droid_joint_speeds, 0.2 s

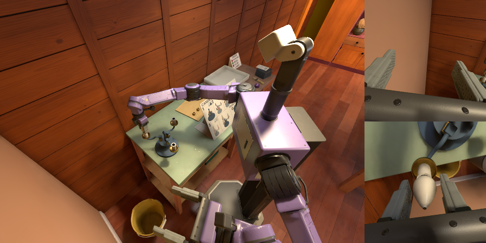R joints 81 21 107 49 35 118 123, 657 -204 209, -2 0 -100, -69 73 1, 48. L joints 145 120 77 137 80 55 -17, 433 364 546, 94 -34 -7, -35 -93 -13, 94. Torso joints 834. Base. Camera 380 496 1001, 3 -69 -72, -100 -1 -4

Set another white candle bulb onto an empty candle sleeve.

[0.04, 0.01, -0.01, 0.02, 0.00, 0.05, -0.02, 0.49, 0.00, 0.00, 0.00, 0.00, 0.00, 0.00, 0.00, 0.00, 0.000, 0.000, 0.000, 0.00]
